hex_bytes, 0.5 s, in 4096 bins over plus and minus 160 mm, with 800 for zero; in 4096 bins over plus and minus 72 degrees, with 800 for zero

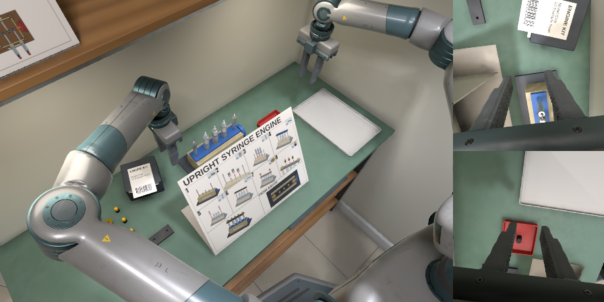R 287 757 829, 0 100 0, 64 0 -77, 38. L -175 775 511, 0 100 1, -65 -1 76, 52. Base. Camera 977, 0 83 56, 100 0 0

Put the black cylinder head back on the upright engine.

800800800800800800B33D4A72F9F5800800800972800800800
